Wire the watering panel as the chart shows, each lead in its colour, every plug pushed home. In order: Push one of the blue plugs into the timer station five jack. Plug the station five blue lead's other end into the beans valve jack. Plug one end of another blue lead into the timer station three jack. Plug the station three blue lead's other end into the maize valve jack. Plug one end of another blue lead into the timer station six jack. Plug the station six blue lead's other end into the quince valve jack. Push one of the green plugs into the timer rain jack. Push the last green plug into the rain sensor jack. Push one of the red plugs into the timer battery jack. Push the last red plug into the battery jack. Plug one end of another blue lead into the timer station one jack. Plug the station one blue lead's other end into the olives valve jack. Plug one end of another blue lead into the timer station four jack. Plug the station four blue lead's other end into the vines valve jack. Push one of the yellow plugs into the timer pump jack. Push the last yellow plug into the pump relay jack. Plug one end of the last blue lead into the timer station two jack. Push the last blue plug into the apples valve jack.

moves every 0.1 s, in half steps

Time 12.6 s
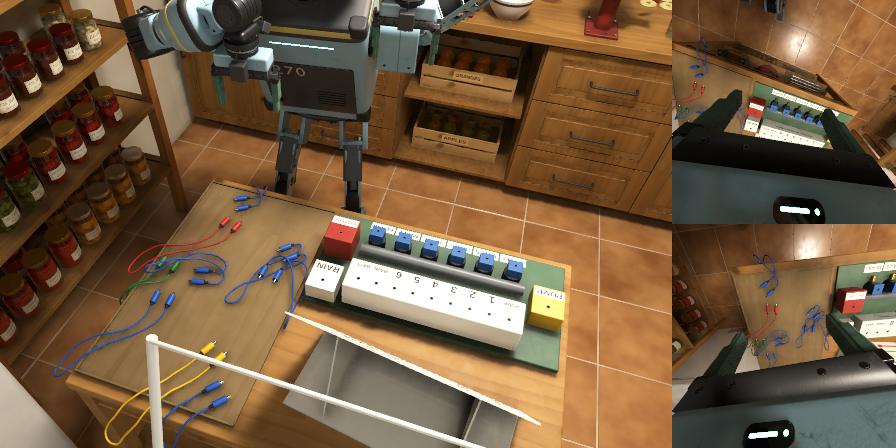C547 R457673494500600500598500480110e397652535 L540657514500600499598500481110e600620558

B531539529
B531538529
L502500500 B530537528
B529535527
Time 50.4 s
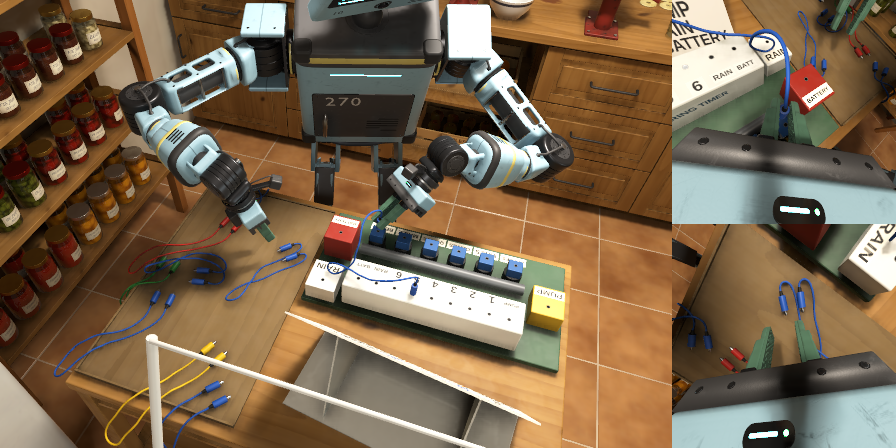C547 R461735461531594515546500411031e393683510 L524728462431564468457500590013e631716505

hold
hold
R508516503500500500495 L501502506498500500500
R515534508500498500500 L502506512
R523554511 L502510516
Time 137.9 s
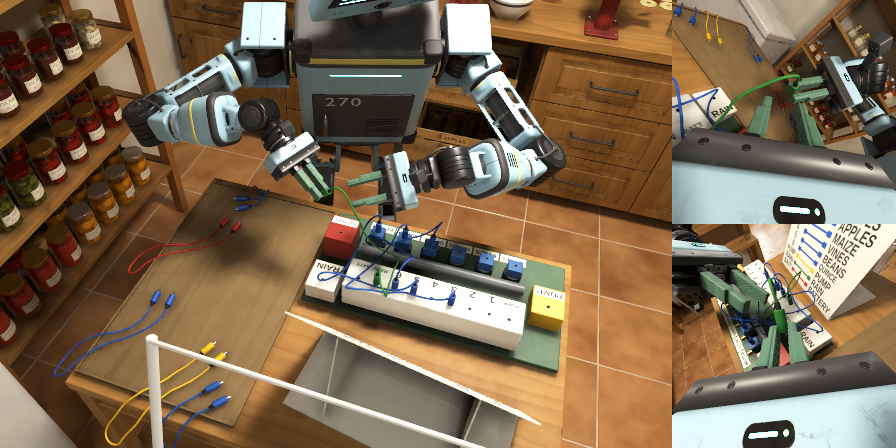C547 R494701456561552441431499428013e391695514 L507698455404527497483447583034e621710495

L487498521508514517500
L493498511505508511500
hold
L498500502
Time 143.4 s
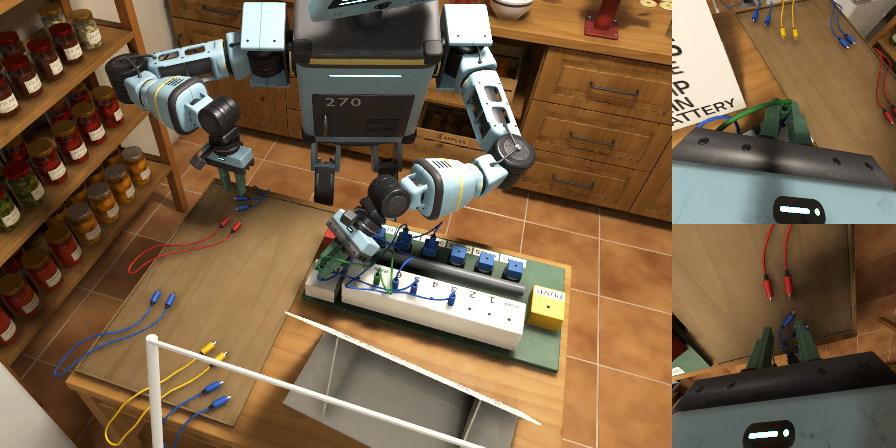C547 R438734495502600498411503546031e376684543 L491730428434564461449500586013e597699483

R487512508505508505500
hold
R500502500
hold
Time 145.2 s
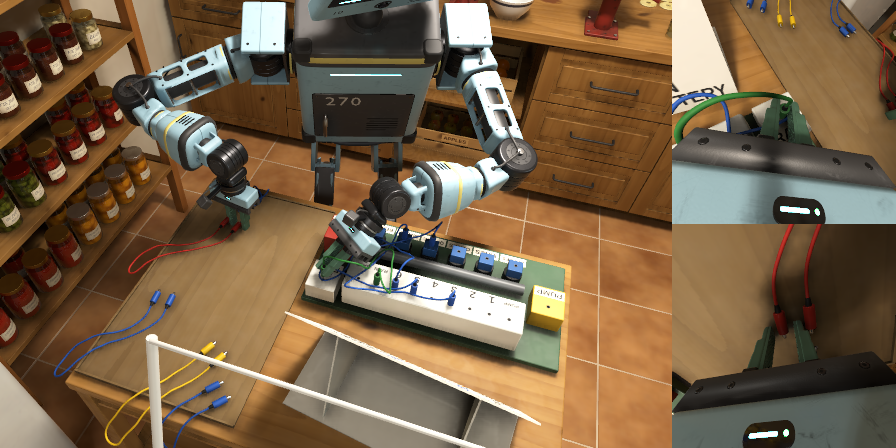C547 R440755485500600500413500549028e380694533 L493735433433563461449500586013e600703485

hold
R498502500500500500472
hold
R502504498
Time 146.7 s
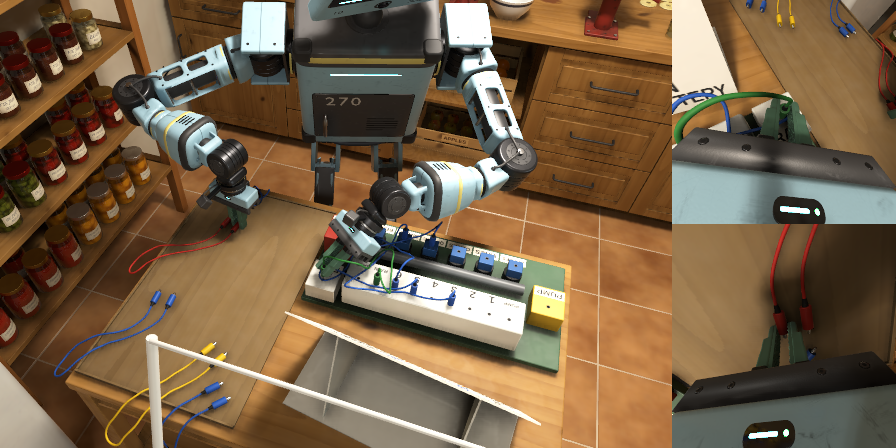C547 R440755486500600500413499549013e380694534 L493735433433563461449500586013e600703485

hold
R500490498 L498508498
R500474498 L499504496
R500454498 L496502487
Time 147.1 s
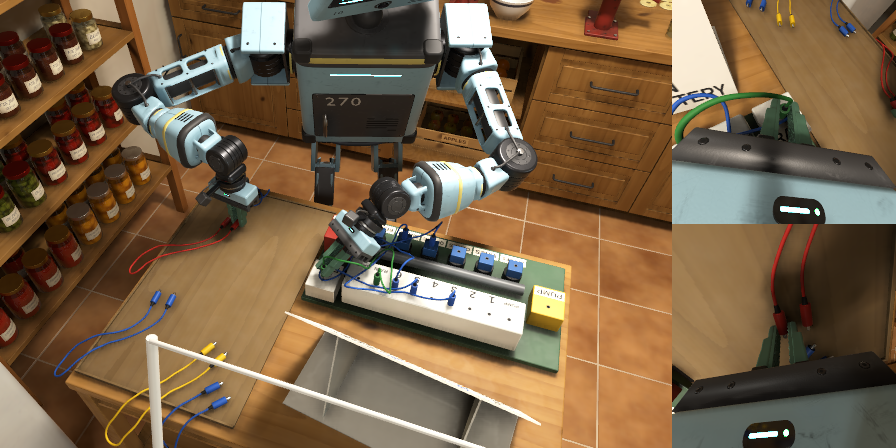C547 R440751485500600500413500549013e380693534 L492735433433564461450500586013e600703484

R500446500 L493500479
R500458500 L489500474
R500478500 L489500476
R498492500 L488500480
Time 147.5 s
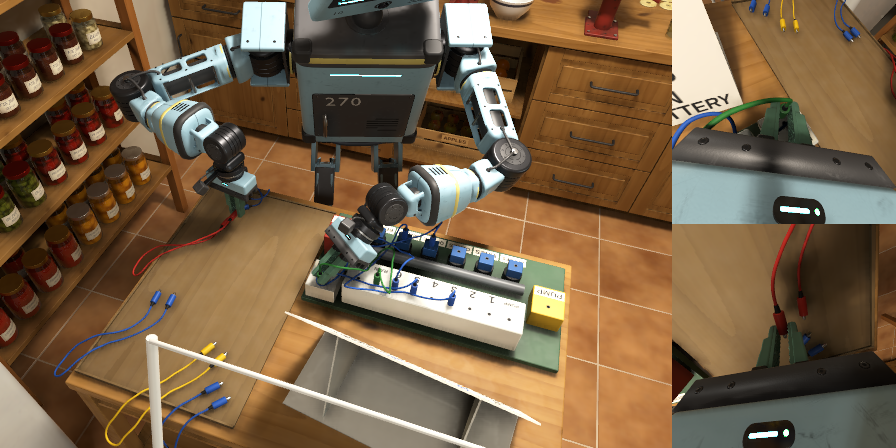C547 R440743485500600500413500549013e380691533 L490735428434564461449500586013e596702483

L494498487
L499492496
L502486500
L503480504
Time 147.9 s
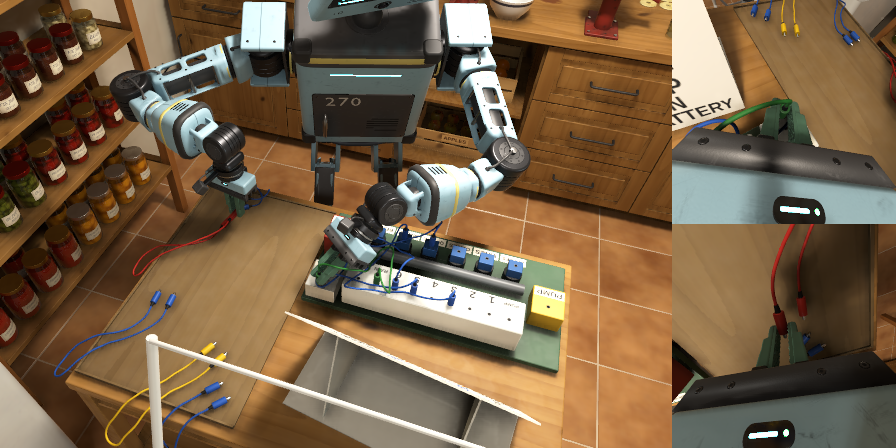C547 R440743485500600500413500549013e380690533 L490733427434564461449500586013e595701483

L503480506
L503486504
L502492502
hold
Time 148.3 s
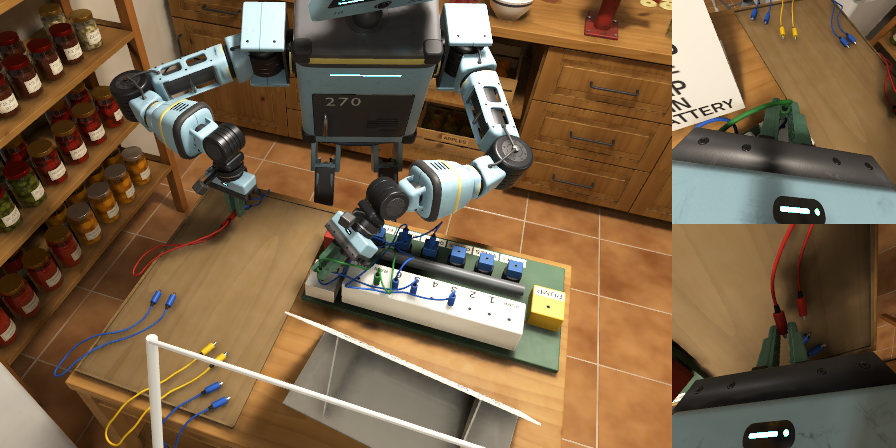C547 R440743485500600500413500549013e380690533 L491731428434564461449500586013e596700483

hold
hold
R504490497496496498500
R509478491492490497500
R516460486489482495500
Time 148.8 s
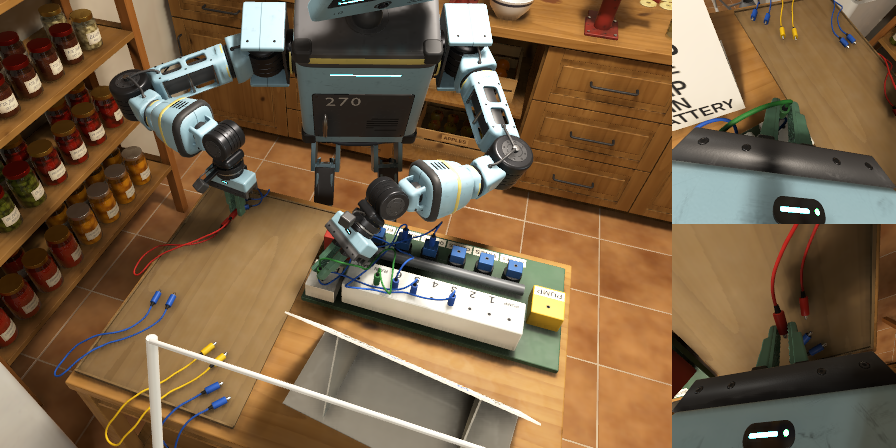C547 R441741484501600497411502546013e380690534 L491731428434564461449500586013e596700483

R523448481485474490500
R525438477481470488500
R527438477481470488500
R527440475481470490500
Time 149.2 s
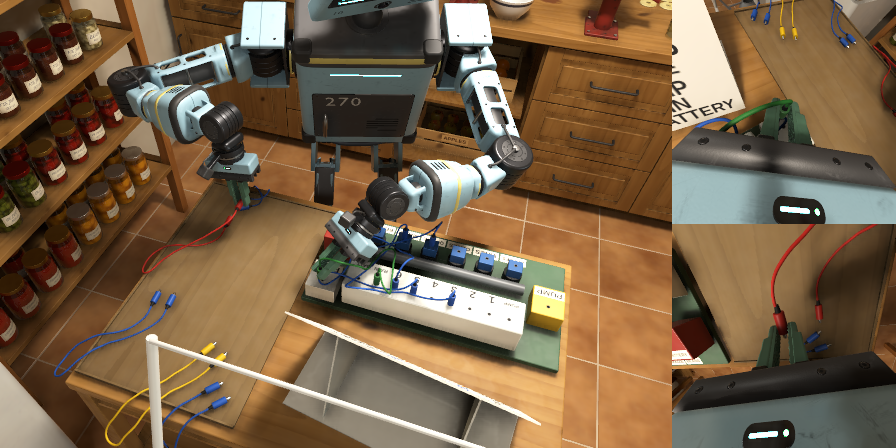C547 R445730480510599488405513529013e379687533 L491731428434564461449500586013e596700483

R527444475479470491500
R525448475477472491500e500484498
R525452475477472493500e498484500 Le502494498
R527454477477472493500
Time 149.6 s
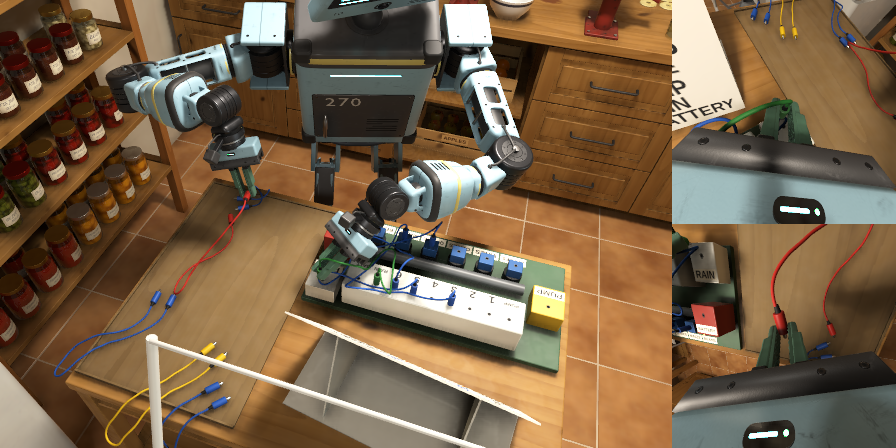C547 R452717474521594474403522502013e379684532 L491731428434564461449500586013e596700483

R527456477477472493500
R525460477474472495500
R525464475472474496500
R525466475472474496500
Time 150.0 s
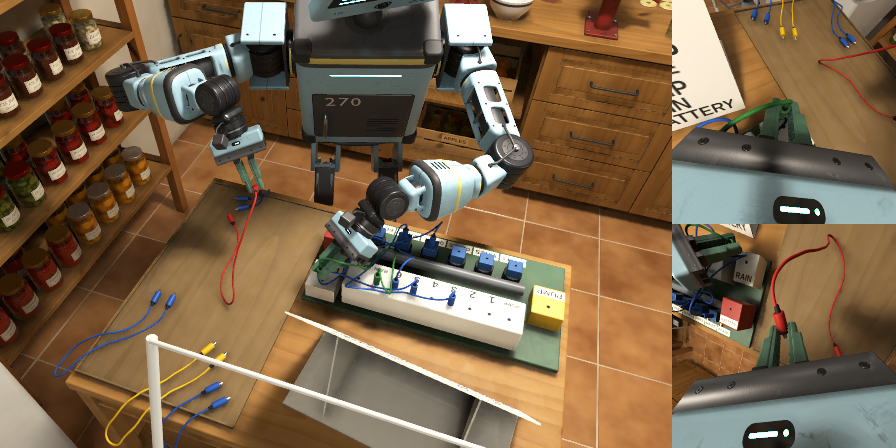C547 R457709469531587462406524477013e380683532 L491731428434564461449500586013e596699483

R527468477472474496500
R525472477472476498500
R525476477472476498500
R525480477472476500500
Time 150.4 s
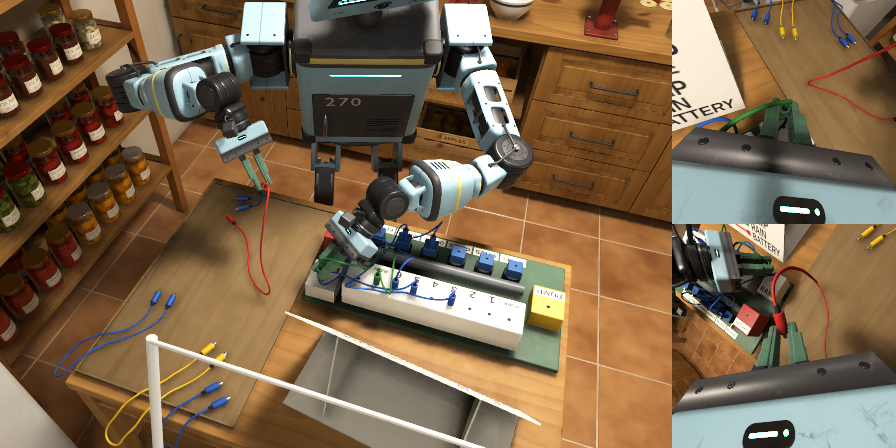C547 R463702464541578452412518455013e380684531 L491731428434564461449500586013e596699483

R525484477470478500500
R527486477470478500500
R527488477470480500500
R528498473476484501500
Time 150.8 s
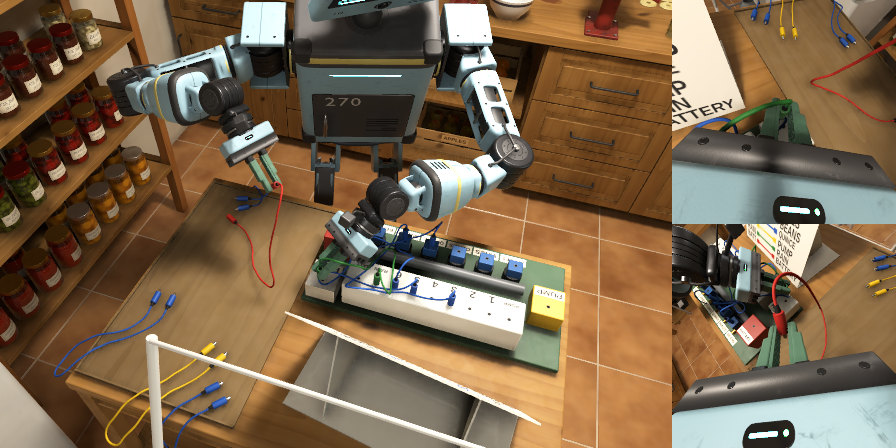C547 R469699459549566444421506439013e380686530 L491731428434564461449500586013e596699483

R528508473482488500500
R521512476490494501500
R514514484
R507508491
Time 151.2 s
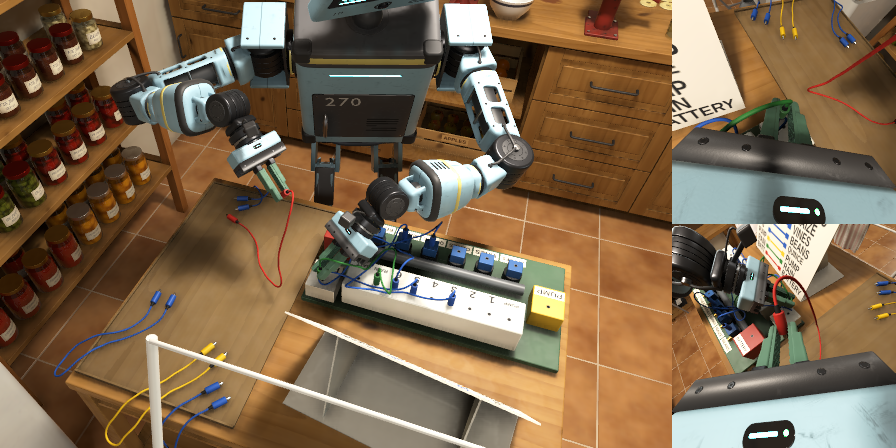C547 R473701454552562441425500434013e383689526 L491731428434564461449500586013e596699483

hold
hold
hold
hold
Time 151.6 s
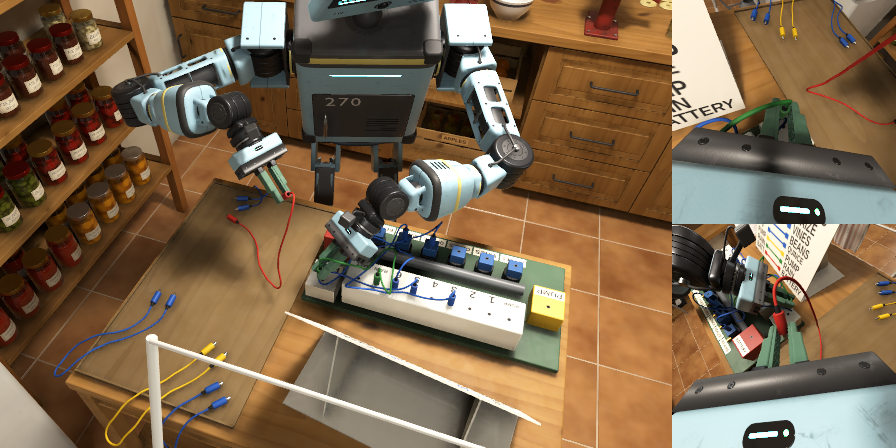C547 R474702454552562441425500434013e383689526 L491731428434564461449500586013e596699483

hold
hold
L501502506
L500504516
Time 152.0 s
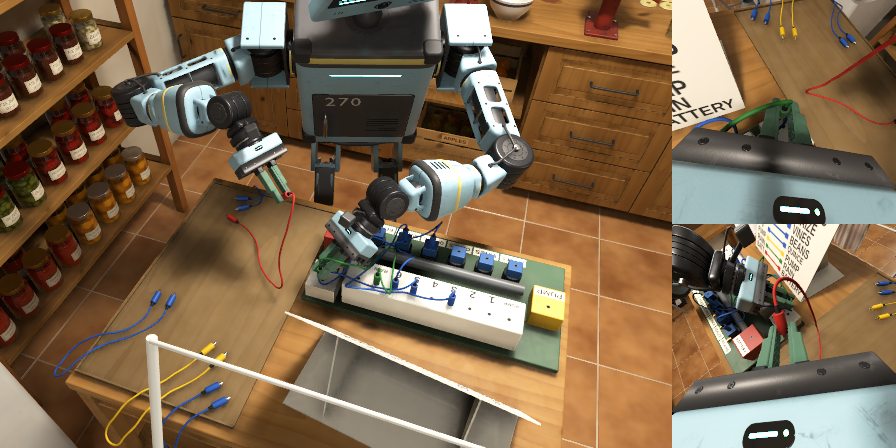C547 R474702454552562441425500434013e383689526 L491731428434564461449500586013e597699483

L499506526
L500510530
L499516524
L500518512
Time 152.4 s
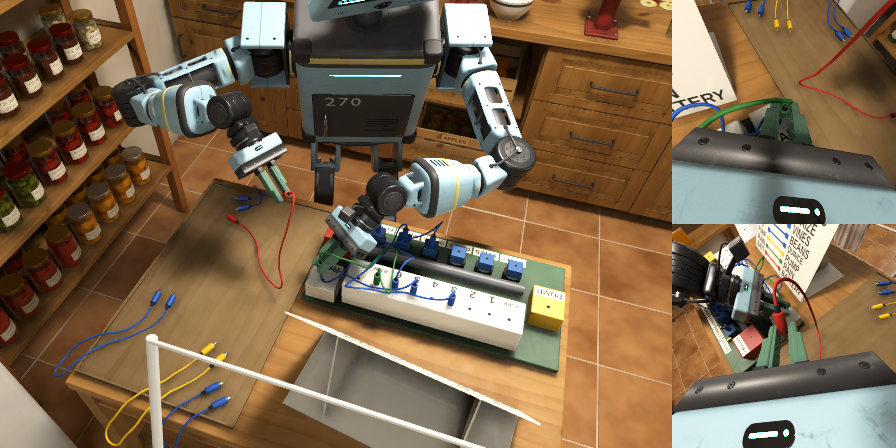C547 R474702454552562441425500434013e383689526 L491732434434564461449500586013e598702484

L502514500
L503508492
L505504489
L506502487
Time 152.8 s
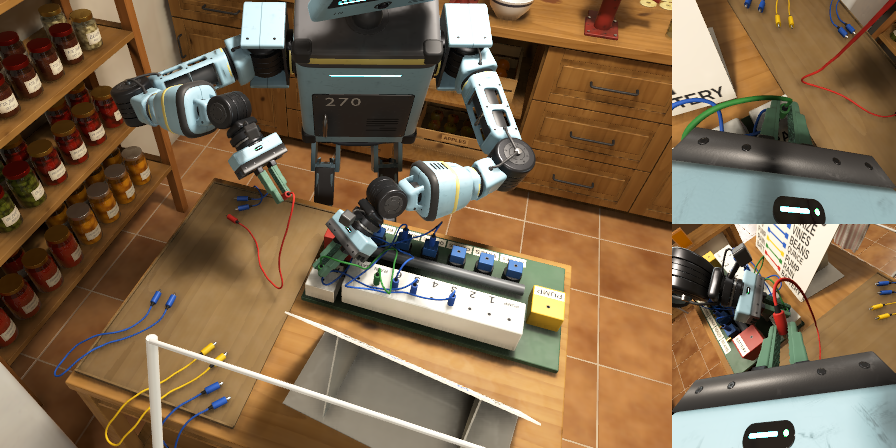C547 R474702454552562441425500434013e383689526 L491735433434564461449500586013e599703484

L505500489
L503500494
L502504498
L500510498
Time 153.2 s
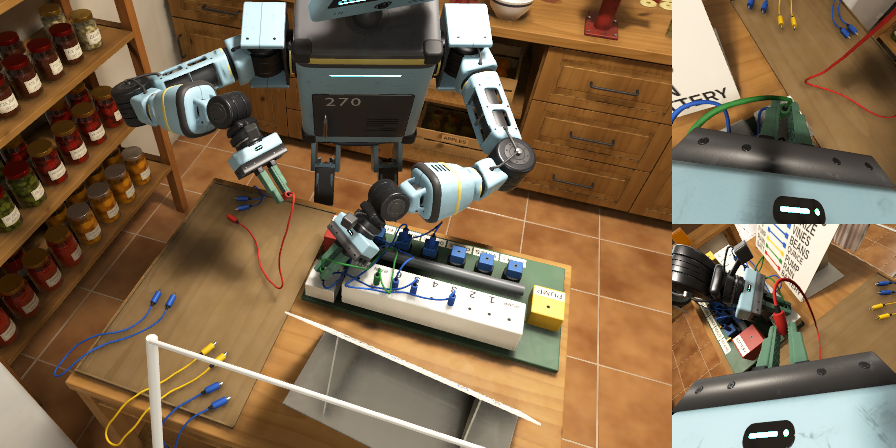C547 R474702454552562441425500434013e383689526 L492735432434564461449500586013e599703484

L500516500
L500518500
L500518500
hold
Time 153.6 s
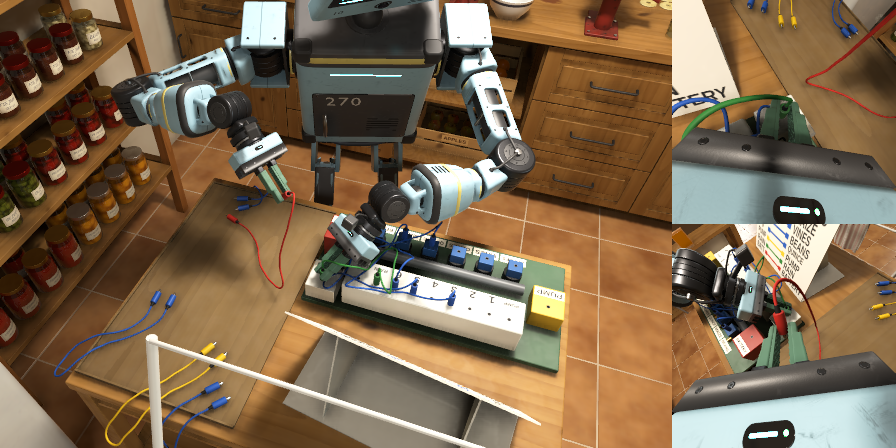C547 R474702454552562441425500434013e383689526 L492736432433563461449500586013e599704484

L500516498
hold
hold
L500518500
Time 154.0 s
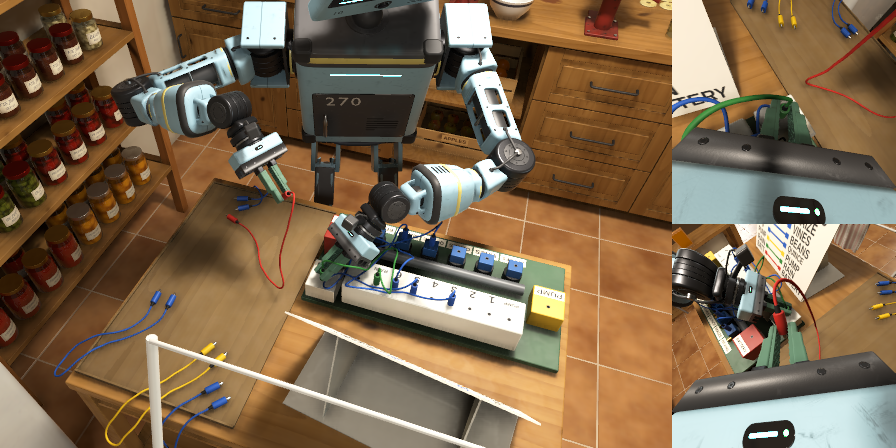C547 R474702454552562441425500434013e383689526 L492737432433563461450500586013e599704484

L500520500
L500524500
L500526500
L500524500
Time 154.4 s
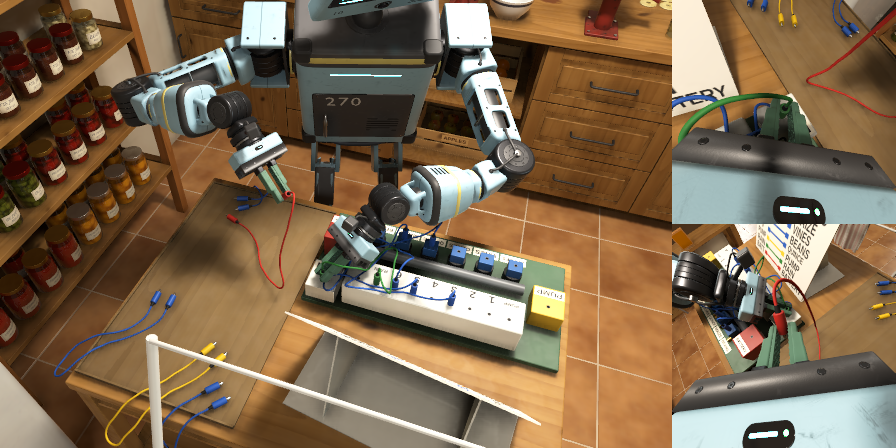C547 R474702454552562441425500434013e383689526 L492738432433563460449500586013e599705485

hold
hold
L500512500
L500506500502500498510
hold
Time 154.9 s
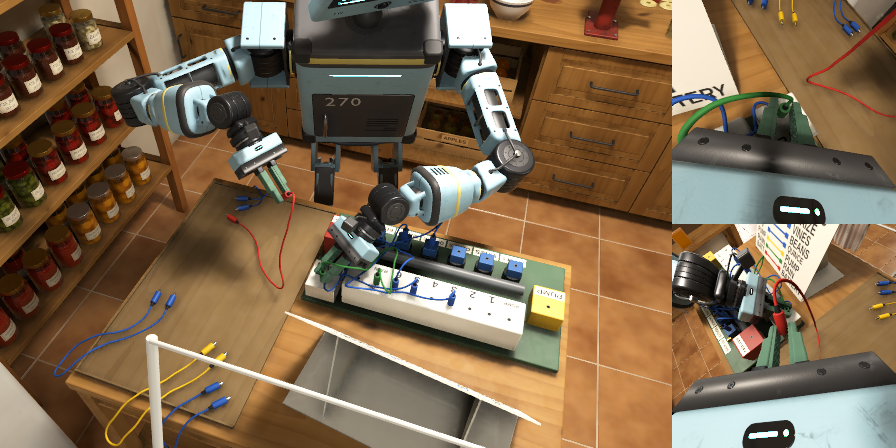C547 R474702454552562441425500434013e383689526 L492738432433564461449500586023e599704485

L500502500
hold
L502498502
L507490505
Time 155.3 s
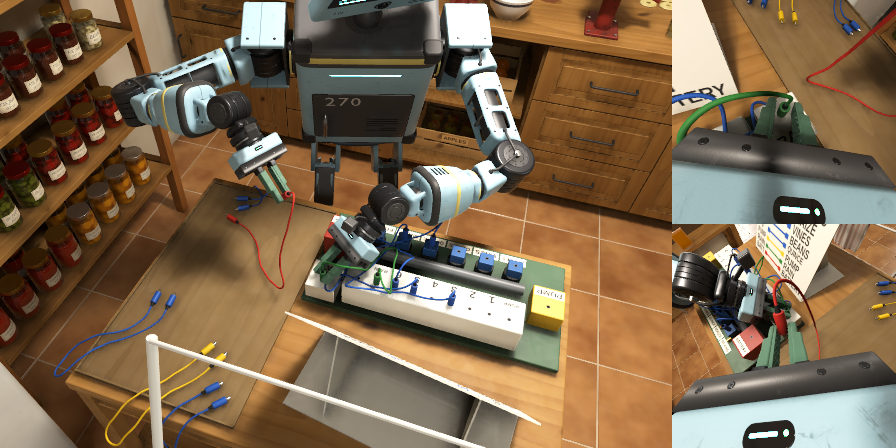C547 R474702454552562441425500434013e383689526 L492738432433564461449500586023e599704485

L517476508
L528456516
L533436522e538462499
L524418519
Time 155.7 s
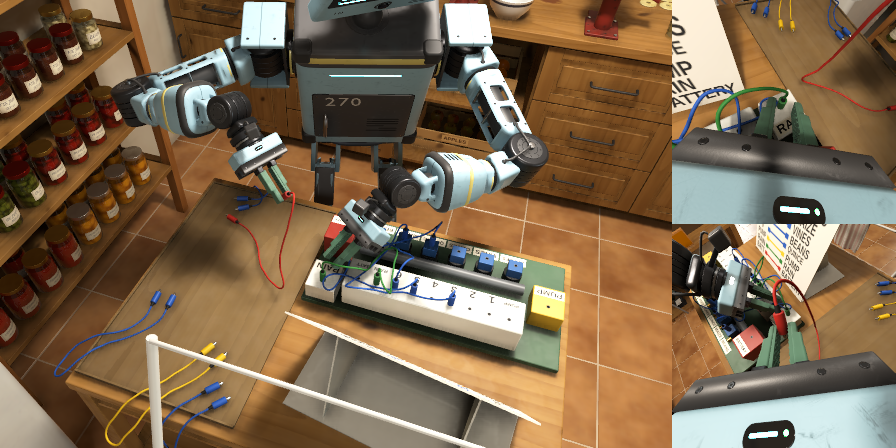C547 R474702454552562441425500434013e383689526 L498727435434564461449500586023e605700485

L510404515500502500511
L498398514
L495400511502502500500
L490418515507504507500
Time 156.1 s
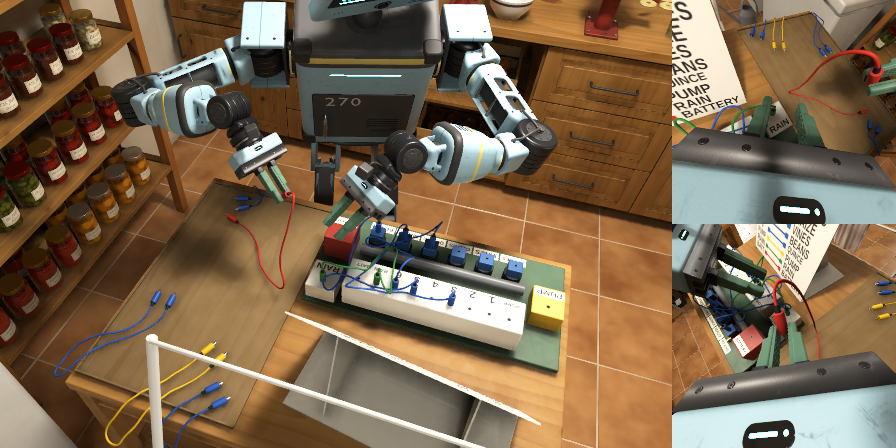C547 R474702454552562441425500434013e383689526 L498705438432563462450499587034e606689483

L486442518510508513500
L481470524516514518500
L478488527519518523500e503522504
L480496528521518527500e503532506
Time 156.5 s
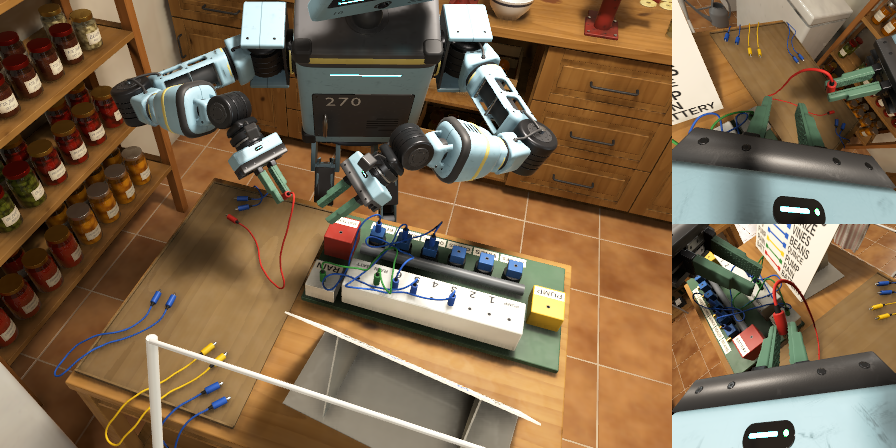C547 R474702454552562441425500434013e383689526 L494700443421556477461482590034e606689483

L480494528521518527500
L480494528521518527500
L480494530521518527500
L482494528521518527500
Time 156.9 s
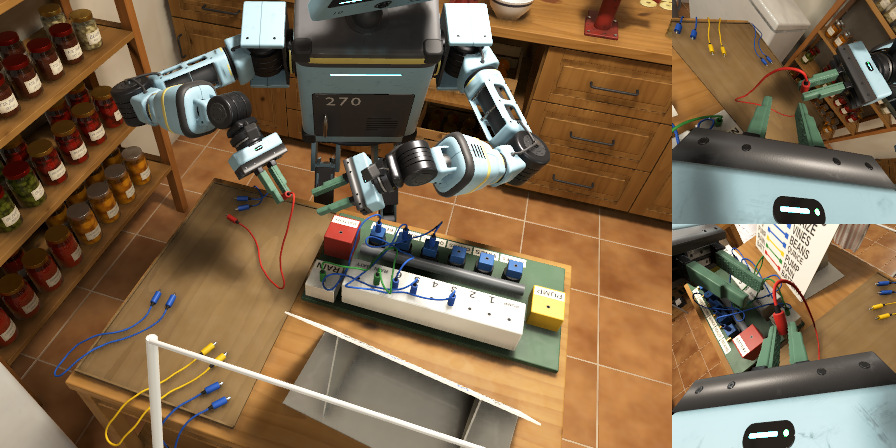C547 R474702454552562441425500434013e383689526 L490698450409542496478461590034e605698484

L482492528521518527500
L485494524517516522500
L488496519514512518500
L493498509509506511500
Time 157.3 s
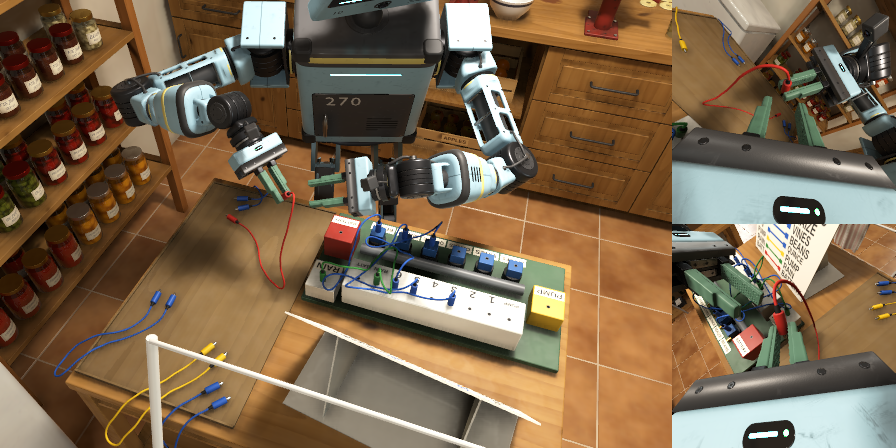C547 R474702454552562441425500434013e383689526 L487697454404527510494448586034e601708486

L497500506
hold
L500500500500500500500
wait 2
L488498498
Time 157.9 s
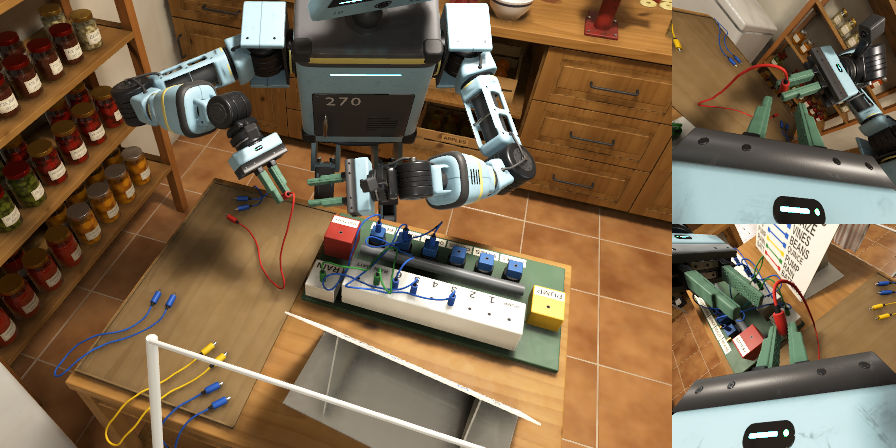C547 R474702454552562441425500434013e383689526 L486697454404526510495448585034e601709487

L474496495
L457494490
L447496491
L454500496502500502500
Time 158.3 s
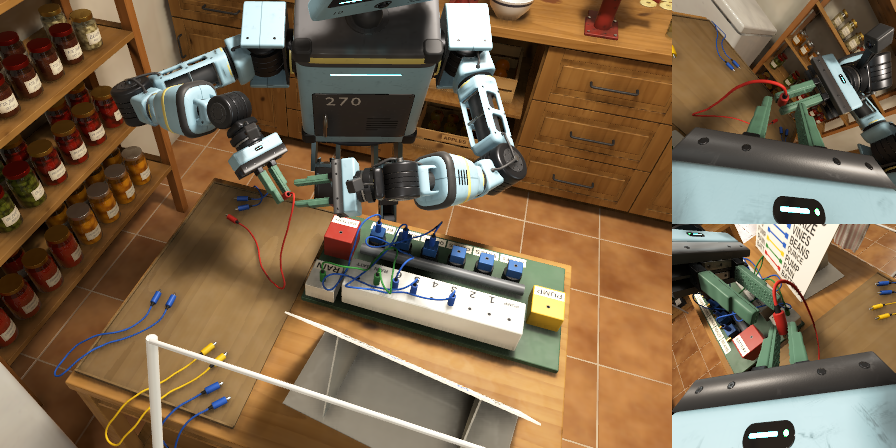C547 R474702454552562441425500434013e383689526 L478696453404526511495448585034e593707485

L470504500
L486504500500500500500
L494502501
L498502500
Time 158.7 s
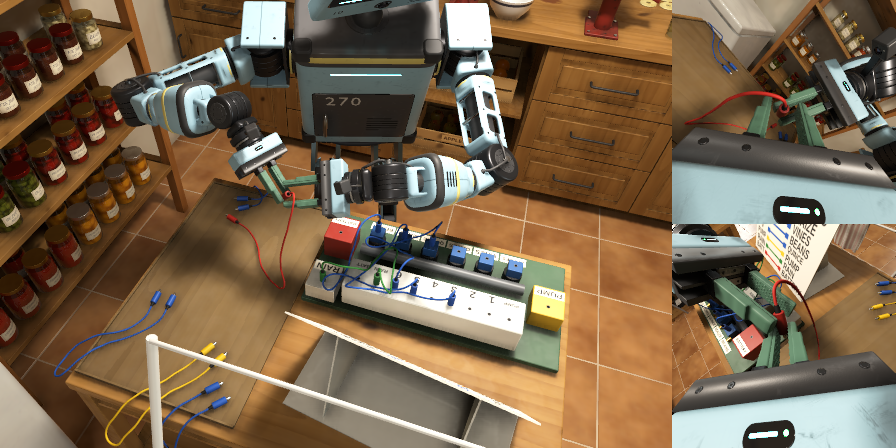C547 R474702454552562441425500434013e383689526 L474696453404525511496448585034e589707484

hold
L500500500500500500466
hold
hold
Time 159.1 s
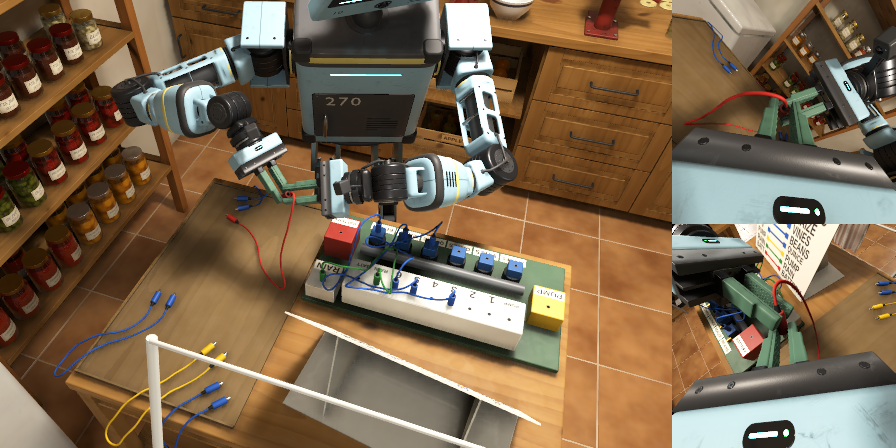C547 R474702454552562441425500434013e383689526 L474697453404525511496448585013e589707484

hold
R500500500498500500515
hold
hold
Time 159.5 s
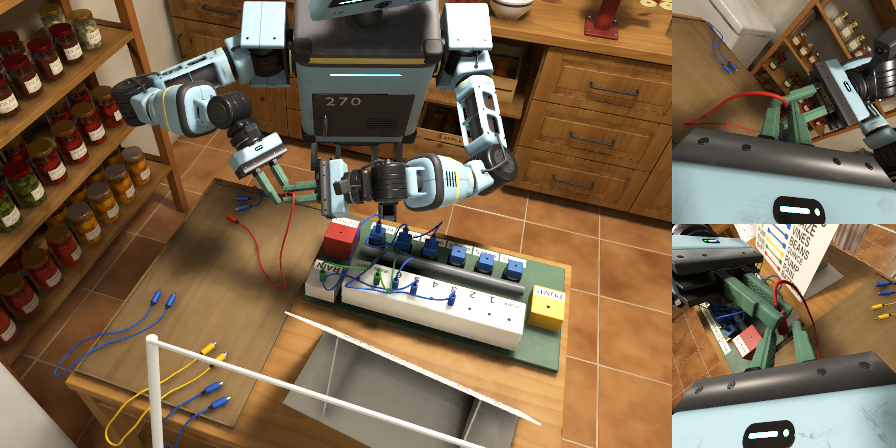C547 R474702454551562440424500434024e383689526 L474697453404525511496448585012e589707484

hold
hold
hold
R491494511 L507494495
R477490525502498500503 L515486492
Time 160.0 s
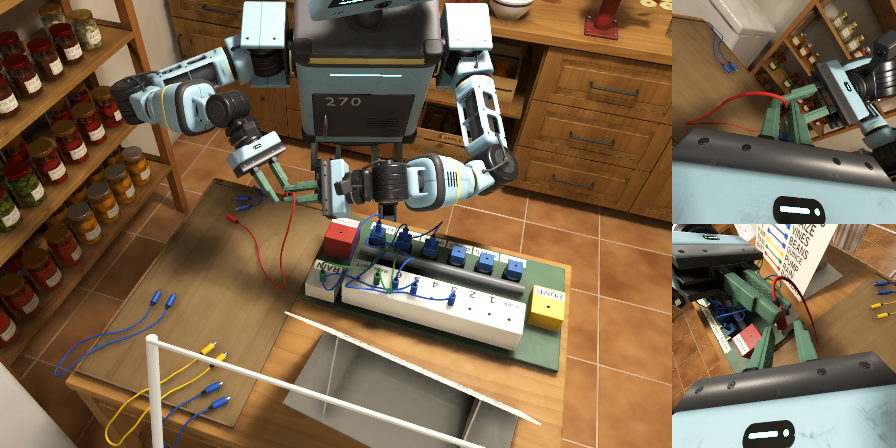C547 R472701455552562440425500434029e382689527 L475696452404525511496448585012e590707484

R453492540504496502500 L524482487499494496500
R431498552507494507500 L529486481495488489500
R414508556509490511500 L527494479492484483500
R403520552512486516500 L525504477489478478500
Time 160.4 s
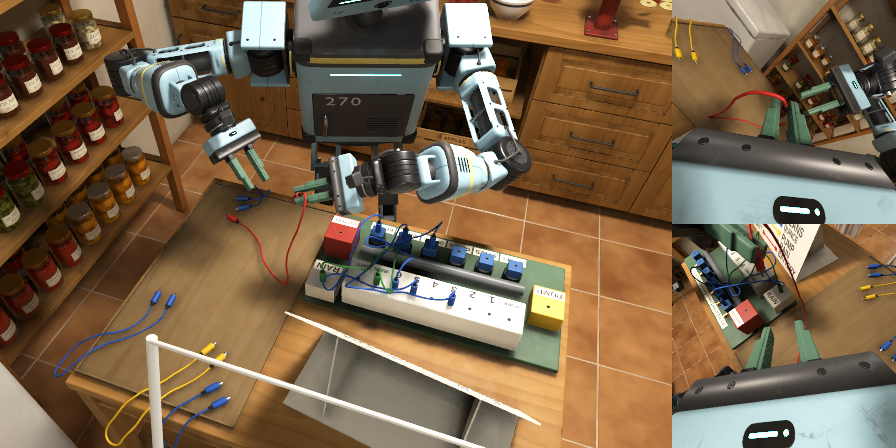C547 R456702466551568447429499430031e375681545 L480694448406534501483452586012e595701483

R397526549514484516500 L523508475487474478500
R397526551514484516500 L525510475487472478500
R397526551514484516500e500466581 L525512475487472476500
R399526550514484516500 L525510477487472474500
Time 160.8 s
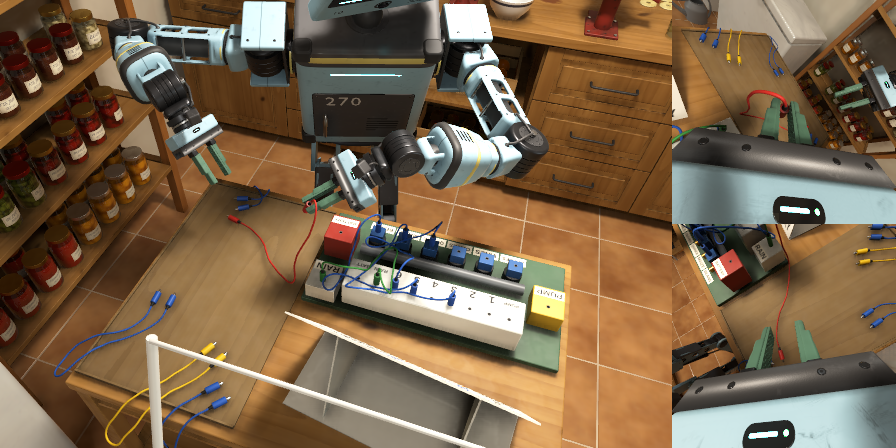C547 R437706476548577459436499423031e373672566 L485696444414546481462464585012e602691482

R412524543512484514500 L525510477487474476500
R431520536511488511500 L527508475489474476500
R459512521507492507500 L529510476489472476500
R483506508 L529508478487472476500
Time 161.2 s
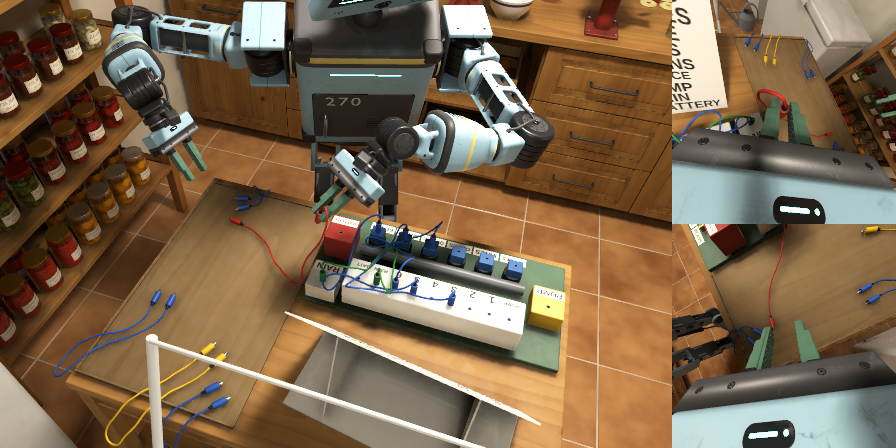C547 R421710484546583469444500417031e374669574 L492698438431559458438482576012e602683481

R494502501502500502500 L529510478487472476500
L531512478489474476500
L538524473490480481500
L547538466494486487500
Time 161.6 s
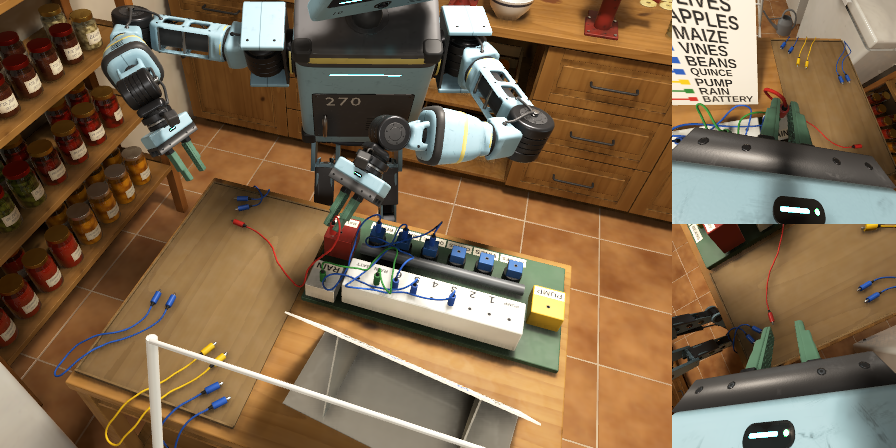C547 R421710484545584469443500418031e374669574 L498701433448564443425497566012e601678481

L558556459
L560564457
L549570466500500500500
L533568476e525532511
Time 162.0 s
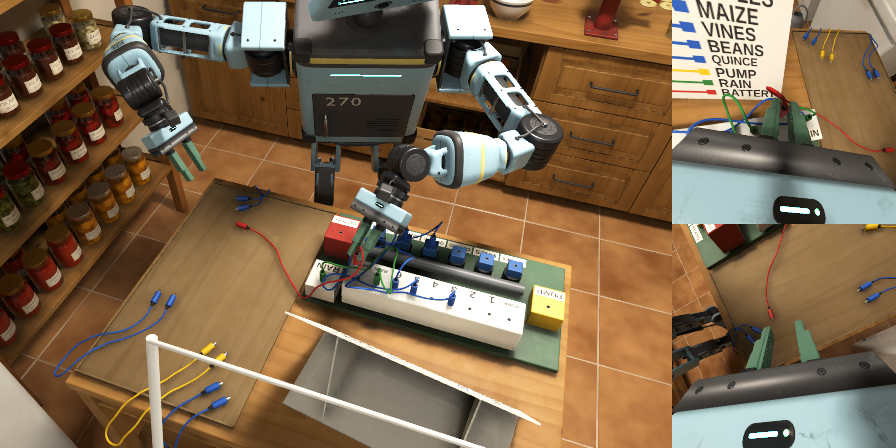C547 R421710484545584469443500417031e374669574 L511716425451565441423500564012e609686483

L516556488e513524508
L506540497e505520505
L502522500e502512502
L500508500
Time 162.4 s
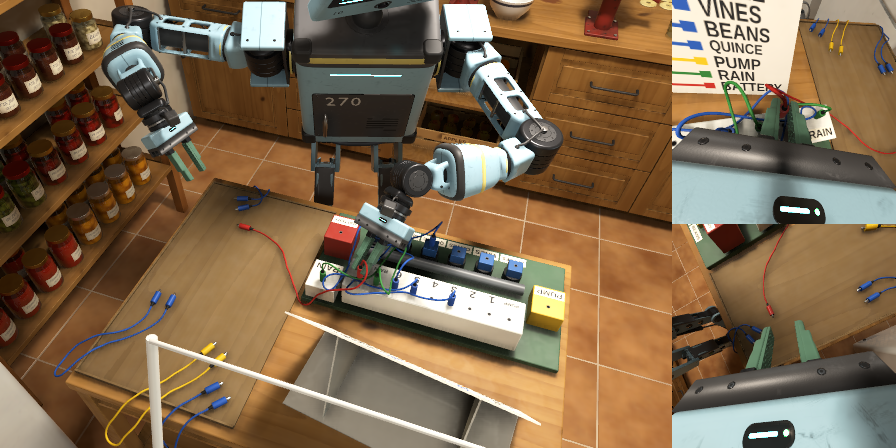C547 R421710484545584469443500418031e374669574 L512723424451565441423500564012e611690484

hold
hold
L500500500
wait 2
R504506501501498504500 L503502506
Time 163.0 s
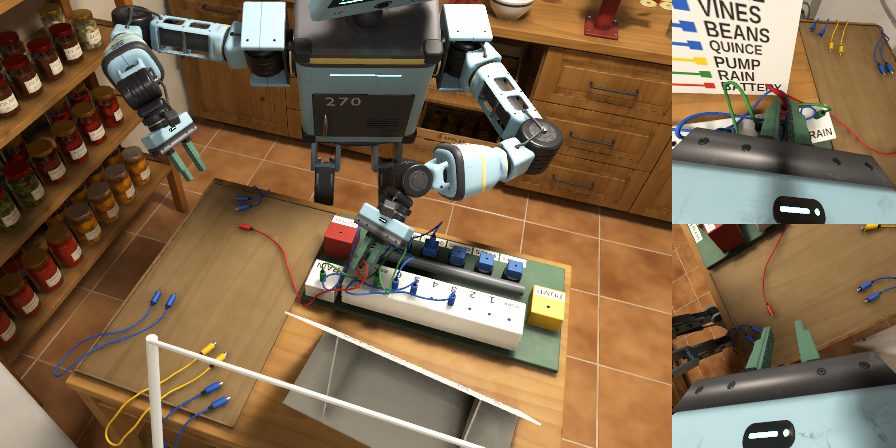C547 R421710484545584469444500417031e374669574 L512723424451565441423500564012e611690484

R508510501505496511500 L506506513
R514518504509492521500 L510512517
R516522504513490528500 L512516518
R518526502514490532500 L509520511
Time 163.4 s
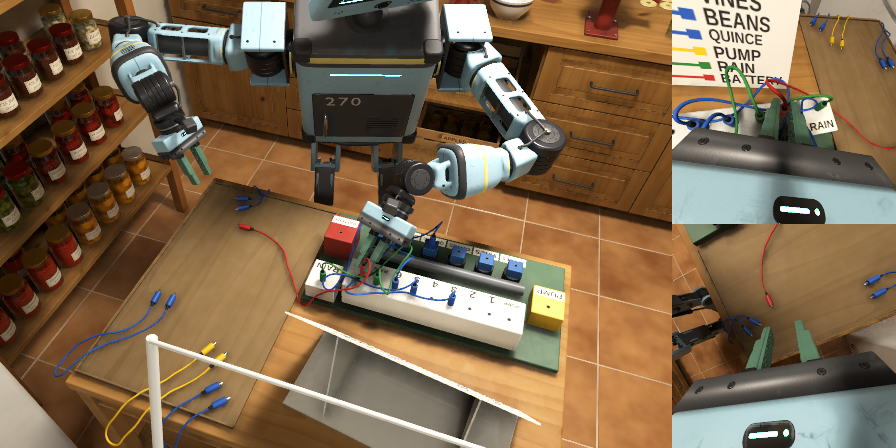C547 R424715484532592478449497414031e373671567 L514726427451564441423500564012e613692486

R518528502514490532500 L503520504
R518534504514490532500 L500516502
R518540504516490532500 L500510500
R518548504518488533500 L500508500
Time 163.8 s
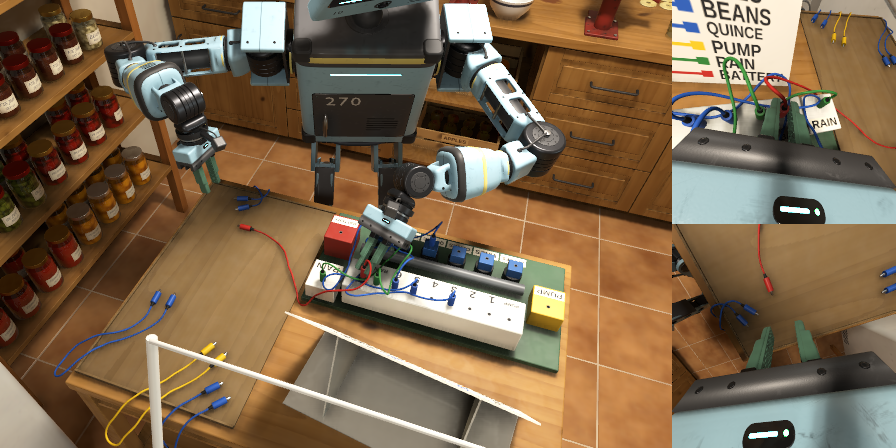C547 R428722485509599491457495410031e374680551 L514728428451564441423500564012e614694486

R518554504518488531500
R518554504518488531500
R518550504517490528500
R514538502511492522500
